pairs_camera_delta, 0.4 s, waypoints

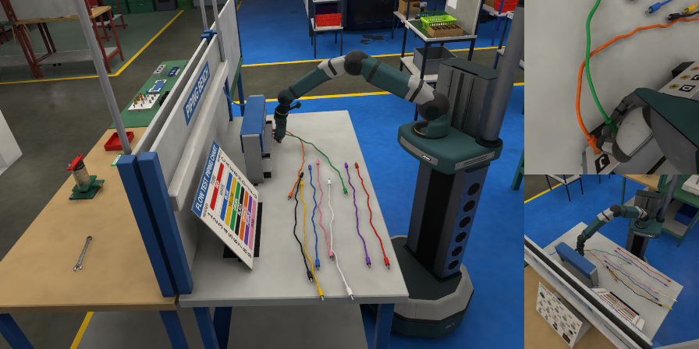R 71 -200 1923, -25 18 95, 2 98 -18, 7, tips 22 32 106, 18 63 108, 7 44 67. Base. Camera 964, -9 -83 -55

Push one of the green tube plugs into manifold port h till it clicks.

position x=-1 y=+1 z=-1 rotation rx=-0.1 ry=+0.0 rz=+0.0 grip=-7 thumb thumb_x=-4 thumb_y=+5 thumb_z=+0 index index_x=+0 index_y=-6 index_z=-1 middle middle_x=+0 middle_y=-1 middle_z=+8 | base forward=+0 left=+0 turn_left=+0.0
